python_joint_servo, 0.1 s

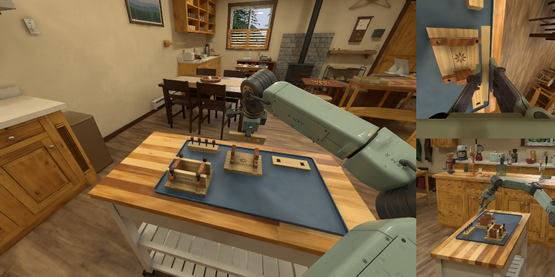R joints 59 109 -70 103 -87 87 -39, 783 -31 1048, 45 -2 -89, 89 -4 45, 12. Torso joints 621. Base. Camera 243 18 1371, 82 17 -54, 20 -98 0
arm.servo_j([1.035, 1.901, -1.223, 1.803, -1.522, 1.517, -0.688])
arm.gripper.move(0.012)
torso.move(0.621)
base.move(0.000, 0.000, 0.000)

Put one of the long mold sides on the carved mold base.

arm.servo_j([0.849, 1.911, -1.294, 1.476, -1.401, 1.703, -0.831])
arm.gripper.move(0.008)
